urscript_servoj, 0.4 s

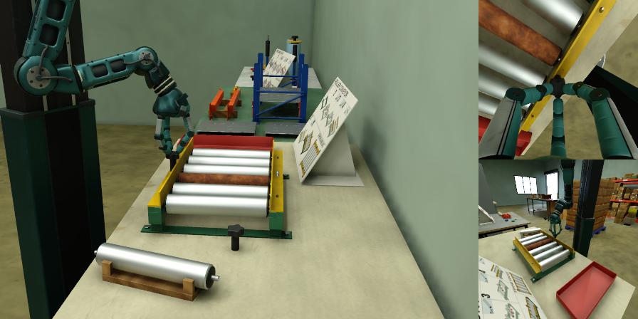R joints -63 -29 130 -22 -68 -146, 198 149 149, 0 -2 -100, -86 -51 1, 21, tips 0 -19 152, 16 9 151, -17 10 152. Torso joints 845. Base. Camera 1078 -813 551, -53 78 -32, 82 57 1
servoj([-1.1009, -0.4977, 2.2666, -0.3788, -1.1944, -2.5492])
rq_move(218)
set_thumb([0.000, -0.019, 0.152])
set_index([0.016, 0.009, 0.151])
set_middle([-0.017, 0.010, 0.152])
set_torso([0.845])
set_base([0.000, 0.000, 0.0000])

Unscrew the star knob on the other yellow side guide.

servoj([-1.0966, -0.5109, 2.2966, -0.3693, -1.1915, -2.5685])
rq_move(217)
set_index([0.018, 0.010, 0.154])
set_middle([-0.017, 0.010, 0.153])
set_base([0.000, 0.000, 0.0004])
